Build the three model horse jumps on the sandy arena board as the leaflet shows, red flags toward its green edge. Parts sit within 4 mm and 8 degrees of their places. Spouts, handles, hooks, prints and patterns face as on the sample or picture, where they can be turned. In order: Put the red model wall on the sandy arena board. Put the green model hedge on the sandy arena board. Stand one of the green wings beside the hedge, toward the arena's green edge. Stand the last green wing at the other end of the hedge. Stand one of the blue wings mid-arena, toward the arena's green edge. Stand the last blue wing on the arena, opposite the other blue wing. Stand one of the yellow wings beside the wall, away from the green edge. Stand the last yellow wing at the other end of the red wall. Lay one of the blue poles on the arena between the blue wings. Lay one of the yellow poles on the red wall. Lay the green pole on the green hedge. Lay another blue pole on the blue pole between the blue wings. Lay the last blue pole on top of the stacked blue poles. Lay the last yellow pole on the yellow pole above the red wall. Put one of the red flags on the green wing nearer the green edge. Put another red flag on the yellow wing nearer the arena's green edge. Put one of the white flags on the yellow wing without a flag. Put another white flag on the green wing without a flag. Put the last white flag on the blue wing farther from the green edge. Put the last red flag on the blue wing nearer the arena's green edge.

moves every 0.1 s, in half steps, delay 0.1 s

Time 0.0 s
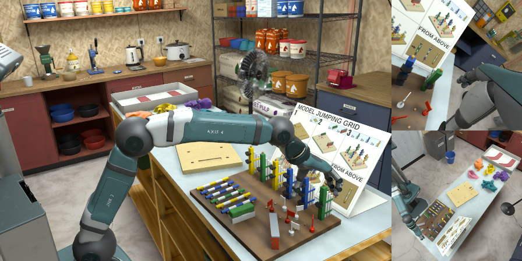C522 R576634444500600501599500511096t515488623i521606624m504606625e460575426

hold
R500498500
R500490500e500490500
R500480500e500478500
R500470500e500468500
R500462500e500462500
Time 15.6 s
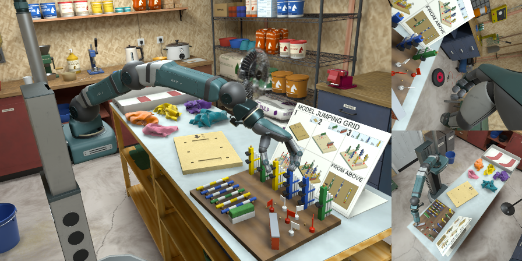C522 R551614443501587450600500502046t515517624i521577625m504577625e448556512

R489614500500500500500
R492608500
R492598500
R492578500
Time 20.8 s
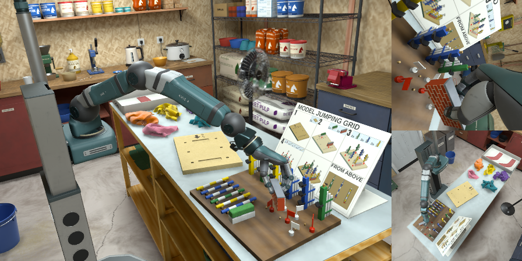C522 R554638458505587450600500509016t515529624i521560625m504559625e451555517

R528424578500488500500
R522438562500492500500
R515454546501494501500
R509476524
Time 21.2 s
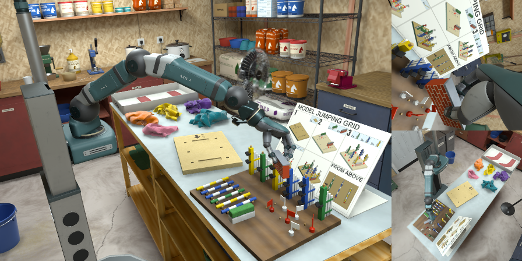C522 R560620476509587451598500518016t515529624i521560625m504559625e449548525

R505492509
hold
hold
hold
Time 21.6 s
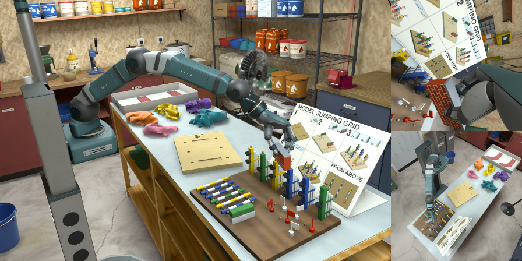C522 R562617479509587452598500520016t515529624i521560625m504559625e449547526

hold
Rt501516495i500488496m500495499 B500500501
B500500506
B500500514
B500500522
R500500503499500499500 B500500530
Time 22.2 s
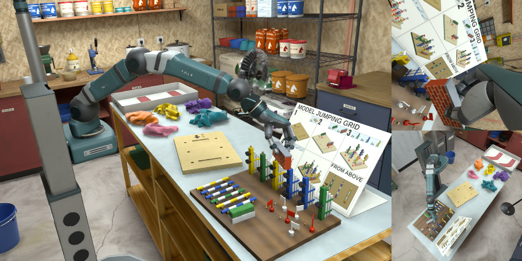C522 R563617482510587452598500521016t514529624i522560625m504559626e450547528

B500500536
R499498501500500500500 B500500543
R499498501 B500500549
B500500556
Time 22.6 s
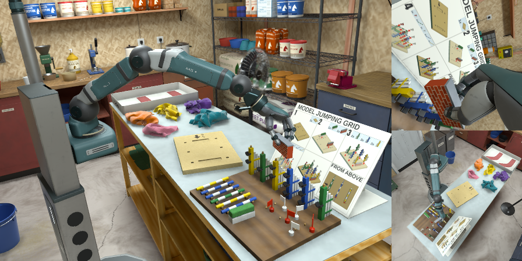C522 R567617499515587453595500530016t514529624i522559625m504559626e451547536

R501498501 B500500562
R501498501 B500500567
B500500570
R499500501 B500500574
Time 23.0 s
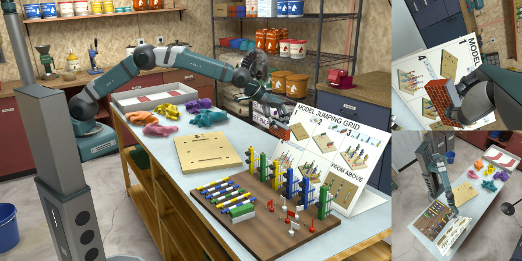C522 R573617538523587457588500548016t514529624i522559625m504559626e451547551

B500500578
B500500582
B500500584
B500500586
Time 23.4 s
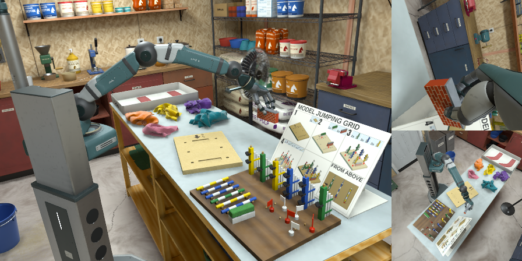C522 R569617584532587463575500566016t514529624i522559625m504559626e448547569

R499498501 B500500587
Rt503516495 B500500587
B500500587
B500500586
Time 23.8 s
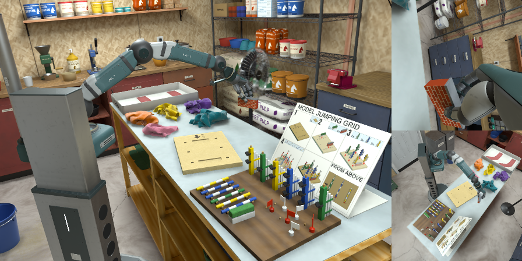C522 R552617633540587473556500583016t514529624i522559625m504559626e439546588

B500500584
B500500581
R500500500 B500500578
B500500575
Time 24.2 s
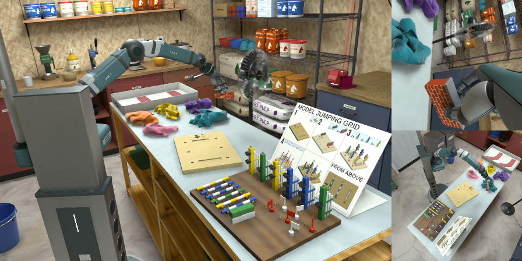C522 R525617675546587484534500594016t515528624i522560625m504559626e427546604

B500500571
B500500566
B500500561
B500500555
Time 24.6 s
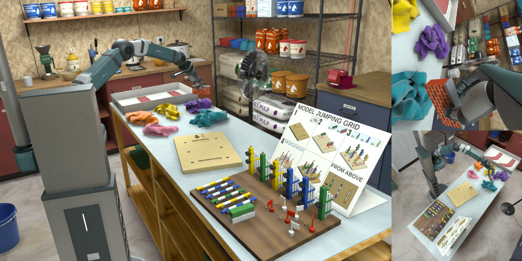C522 R494617705548587494513500599016t515528624i522560625m504559626e413547614

R501498499 B500500549
B500500542
B500500536
R500500500 B500500529
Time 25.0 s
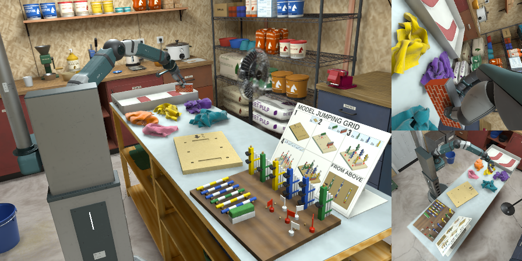C522 R472617720549587500500500600016t515528624i522560625m504559626e403547620

B500500522
R501500499 B500500514
hold
R501500499 B498500501
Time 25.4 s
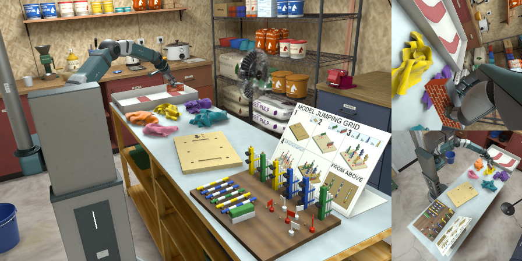C522 R457617728549587504492500600016t515528624i522560625m504559626e397547622

B493500499
B487500500
Rm501494497 B480500500
B474500500
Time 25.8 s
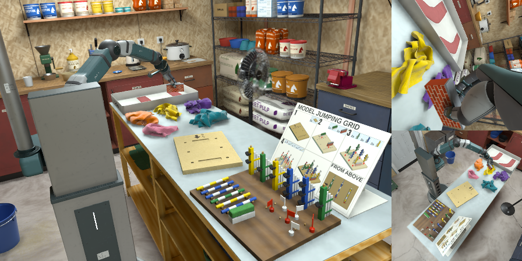C522 R458617726549587504491500600016t515528624i522560625m504559626e398547619

B468500500
B463500500
B458500500
B453500500
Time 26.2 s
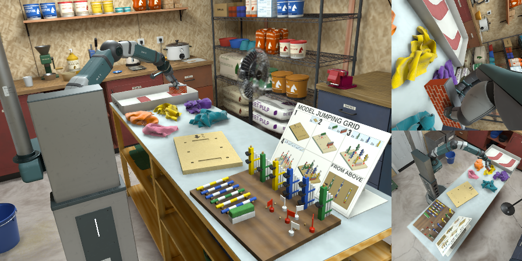C522 R463617716549587504491500600016t515528624i522559625m504559625e404547608

B448500500
B443500500
B439500501
B435500501
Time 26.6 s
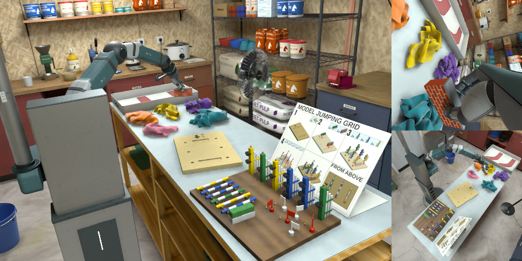C522 R472617697549587504491500600016t515528624i522559625m505559625e413547588

B433500501
B430500500
B428500500
B426500500
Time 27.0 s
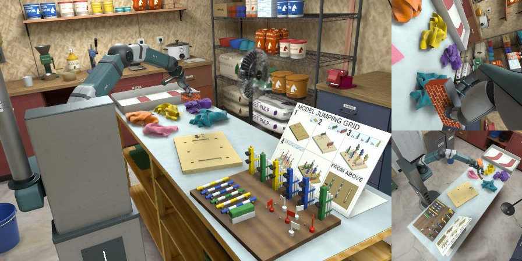C522 R483617672549587504491500600016t515528624i522559625m505559625e425547563

B425500500
B424500501
B424500501
B424500501
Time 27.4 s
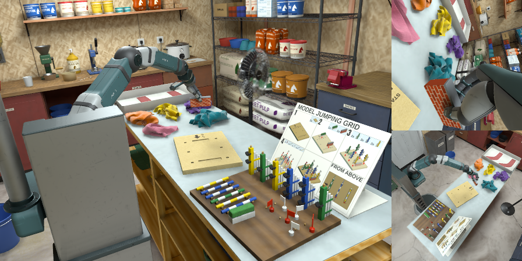C522 R498617640549587504491500600016t515528624i522559625m505559625e438547534

B425500500
B426500500
B428500500
B430500500
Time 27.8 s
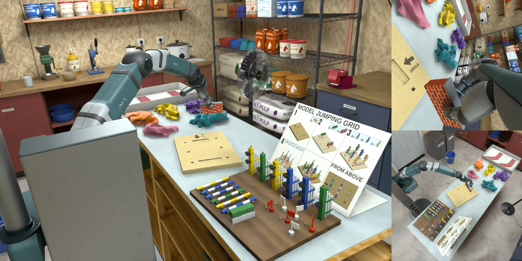C522 R511617612549587504491500600016t515528624i522559625m505559625e452547505

B433500500
B437500501
B441500501
B445500500
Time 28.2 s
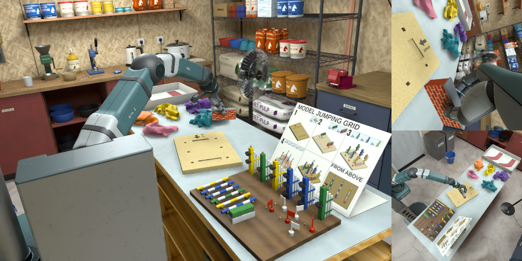C522 R523617586549587504491500600016t515528624i522559625m505559625e464547480

B449500500
B454500500
B459500500
B464500500
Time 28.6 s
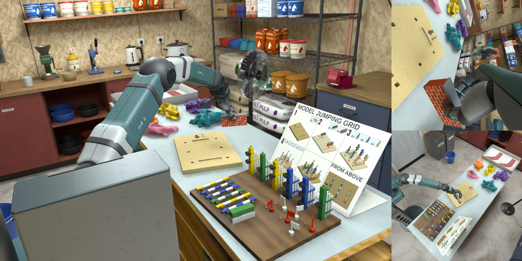C522 R533617566549587505491500600016t516528624i522559625m505559625e473547460

B470500501
B476500501
B482500500
B488500500
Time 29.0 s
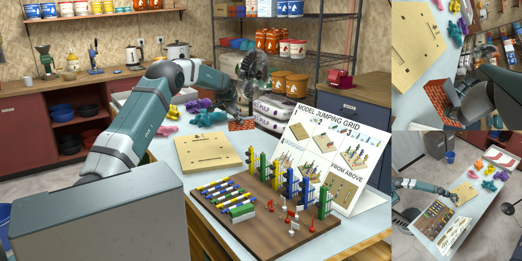C522 R538617554549587505491500600016t516528624i522559625m505559625e479547448

B494500500
hold
hold
hold
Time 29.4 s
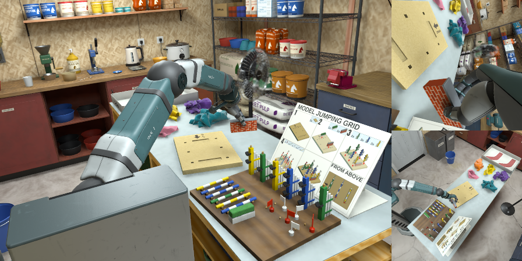C522 R539617551549587505491500600016t516528624i522559625m505559625e480547445

hold
hold
hold
R486516508500498500500
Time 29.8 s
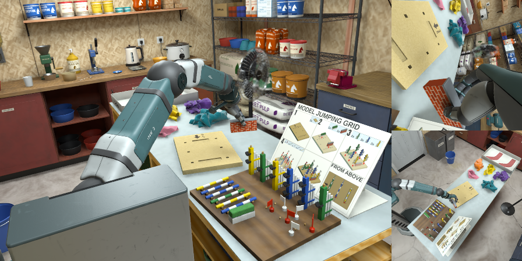C522 R539617551549587505491500600016t516528624i522559625m505559625e480547445

R467534517500496500500
R449552528501494501500
R438562533501492501500
R432570535501490501500
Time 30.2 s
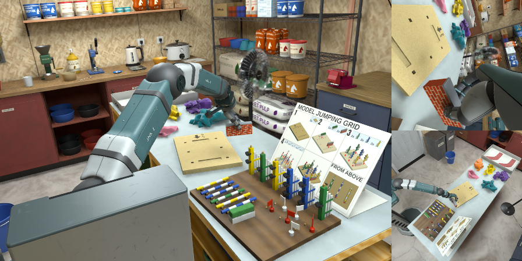C522 R533624555548588506488500599016t516528624i522559625m505559625e478549447

R428576540501490501500
R426578541501490501500
R425576539501490501500
R429570538503490500500
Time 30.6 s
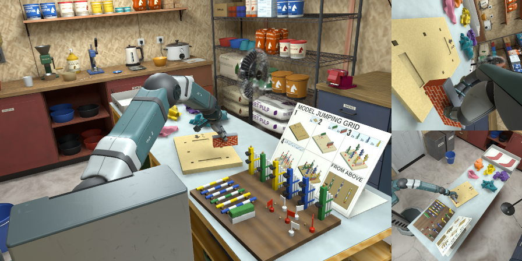C522 R521637562547588510482499598016t516528624i522559625m505559625e474557454

R436564534503490500500
R449552528501494501500
R461538520501496501500
R478518509
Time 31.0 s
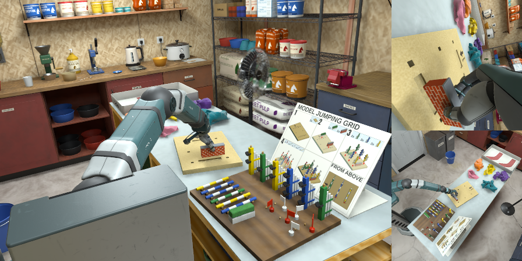C522 R506653570545588514475498597016t516528624i522559625m505559625e470567459

R490504504500498500500
hold
hold
hold
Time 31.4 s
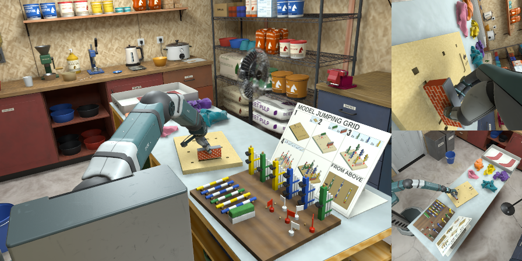C522 R503655571545588515473497596016t516528624i522559625m505559625e469569460

hold
R501506499501502501500
R504512499503504503500
R504510499503504503500
hold
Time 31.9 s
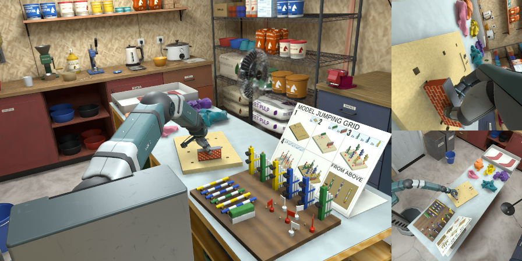C522 R504657571544589515475496597016t516528624i522559625m505559625e469570461

R500504500
R500508500
R500512500
R500512500
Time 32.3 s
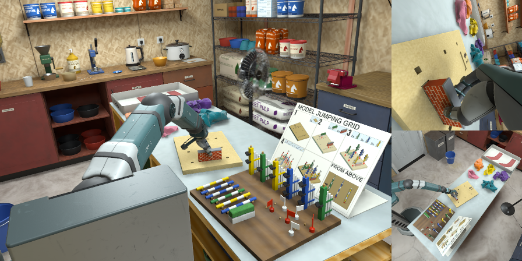C522 R504658571544589515476496597016t516528624i522559625m505559625e470571461

hold
R499504499
hold
hold
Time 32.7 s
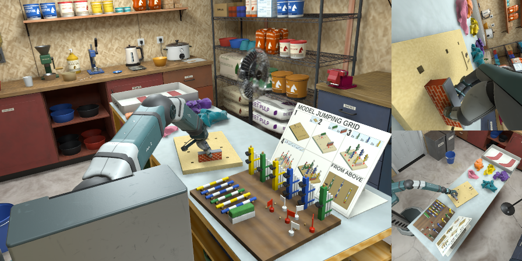C522 R504660571544589515476495597016t516528624i522559625m505559625e470572461

R500500500
hold
Rt500508498i499494498m500497499
Rt501500500i500500501m500499500
Rt500498500i500502500m500502500
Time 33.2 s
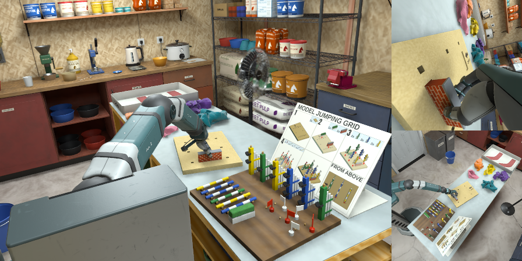C522 R504660571544589515476495597016t516528624i522559625m504559625e470572461

Rt500496500i500504500m500504500
Rt500491500i500512499m500510499
Rt499493500i500512500m500512500
Rt499498500i500508500m500509500
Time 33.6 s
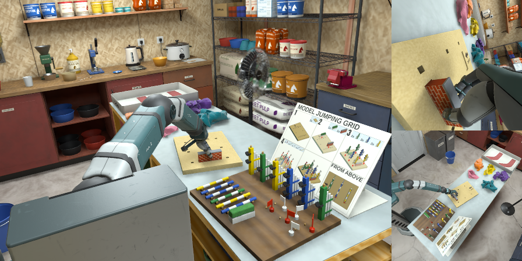C522 R504660571544589515476496597022t516525624i522562626m504562625e470572461

Rm500504500
R500486500t500502500
R500462500
R496448484t500494500i499506500m500506500
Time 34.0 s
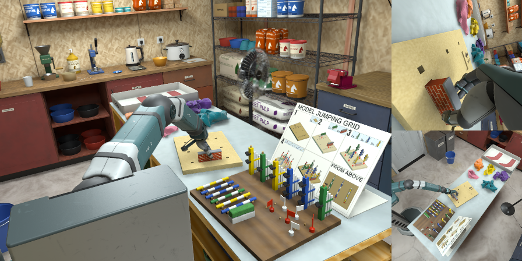C522 R504660571544589515476496597036t515521624i522572626m504572625e470571461

R489454456t500494500
R482470421497500500500
R477486393496498498500
R475496379496498498500
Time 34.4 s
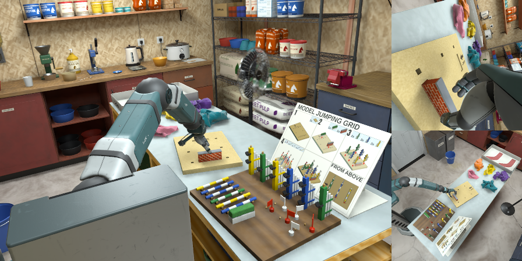C522 R502650563544589515476496597046t515516624i521578626m504577625e468557456

R475500379494500500500
R479500397494500500500
R483500420
R491502449
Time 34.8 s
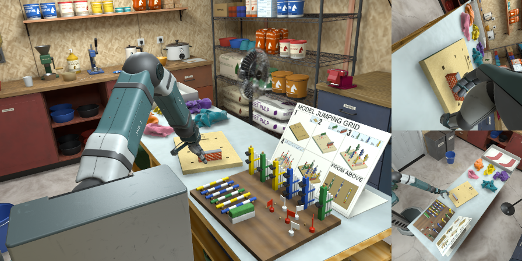C522 R496650539545588513475498597047t515516624i521578626m504578625e466539445

R497502476
hold
hold
hold
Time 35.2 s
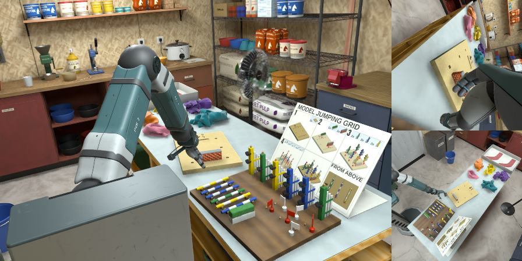C522 R495650532545589512475499597047t515516624i521578626m504578625e465536442

B497500500
B489500500
B477500500
B465500500
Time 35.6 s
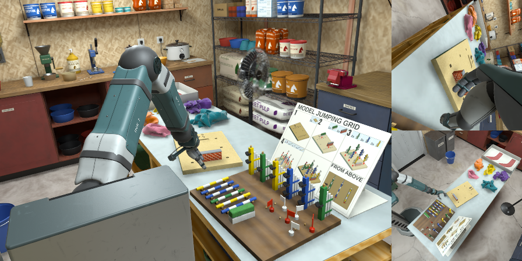C522 R496650530545589512475500597047t515516624i521578626m504578625e466536441

R502498496500500500500 B455500500
B446500501
B439500501
B434500501
